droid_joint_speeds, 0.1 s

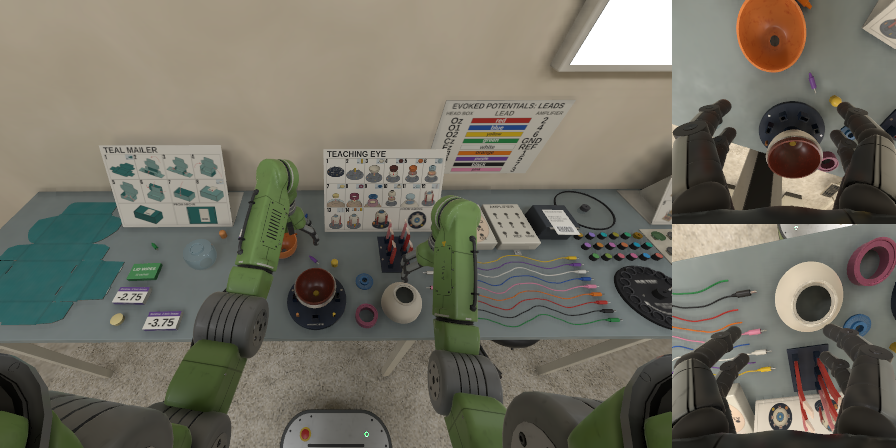R joints 7 -13 58 71 113 156 23, 478 -249 125, 0 0 -100, 13 99 0, 91, tips 18 -55 147, 18 52 147, -18 52 147, -18 -52 147. L joints -8 6 64 39 125 141 -114, 562 129 156, -1 0 -100, 39 -92 0, 119, tips 19 67 147, 18 -67 147, -18 -68 147, -18 67 146. Torso joints 808. Base. Head 0 50. Camera 112 -1 791, 64 0 -77, 0 -100 0

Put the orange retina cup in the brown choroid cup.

[0.00, 0.00, 0.00, 0.00, 0.00, 0.00, 0.00, 0.28, 0.000, 0.000, 0.000, 0.000, 0.000, 0.000, 0.000, 0.000, 0.000, 0.000, 0.000, 0.000, 0.28, 1.01, -0.88, -0.41, 0.37, -0.52, 0.08, 0.06, 0.000, 0.000, 0.000, 0.000, 0.000, 0.000, 0.000, 0.000, 0.000, 0.000, 0.000, 0.000, 0.000, 0.000, 0.000, 0.00, 0.00, 0.00]
